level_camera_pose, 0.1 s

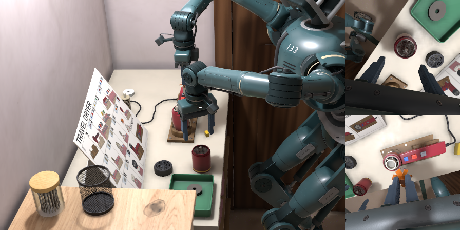R -15 876 1605, -1 100 1, 18 0 98, 12. L 15 958 1409, -1 100 1, -95 0 -32, 73. Base. Camera 1077, -4 53 85, 100 7 0
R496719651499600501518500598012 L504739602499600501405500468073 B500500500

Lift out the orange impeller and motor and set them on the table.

R505723661499600501518500598006 L500735615499600501403500478045
